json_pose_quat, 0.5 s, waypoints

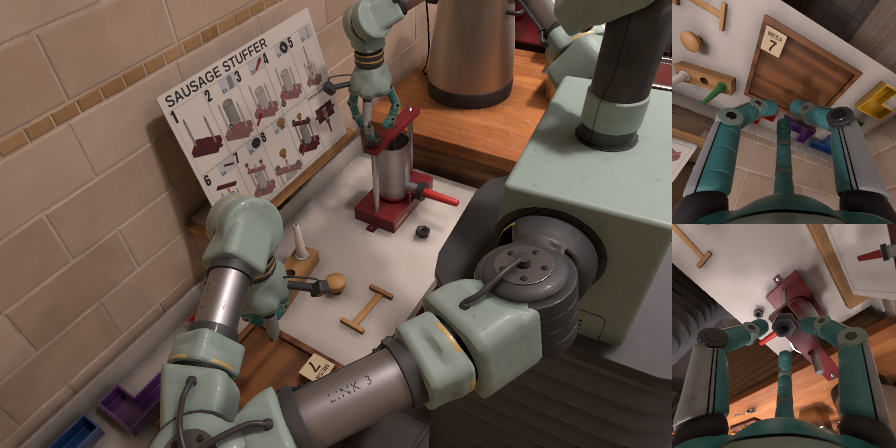R 495 -262 291, 1 0 -100, 30 -95 0, 43, tips 0 -29 146, 26 13 146, -25 16 146. L 409 258 257, 13 -8 -99, -77 62 -15, 17, tips 0 17 146, 14 -9 146, -14 -8 146. Base. Camera 1 602 921, 43 -60 -68, -85 -51 -10
{"right": {"position": [0.495, -0.262, 0.291], "rotation": [0.001, 0.989, 0.150, 0.003], "gripper": 0.043, "thumb": [0.000, -0.029, 0.146], "index": [0.026, 0.013, 0.146], "middle": [-0.025, 0.016, 0.146]}, "left": {"position": [0.409, 0.258, 0.257], "rotation": [0.040, -0.431, 0.899, -0.062], "gripper": 0.017, "thumb": [0.000, 0.017, 0.146], "index": [0.014, -0.009, 0.146], "middle": [-0.014, -0.008, 0.146]}, "base": [0.000, 0.000, 0.000]}

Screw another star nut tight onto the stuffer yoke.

{"right": {"position": [0.495, -0.263, 0.305], "rotation": [-0.001, 0.984, 0.180, 0.003], "gripper": 0.044, "thumb": [0.000, -0.030, 0.146], "index": [0.026, 0.015, 0.146]}, "left": {"thumb": [0.000, 0.016, 0.147], "index": [0.014, -0.008, 0.146], "middle": [-0.014, -0.008, 0.147]}}
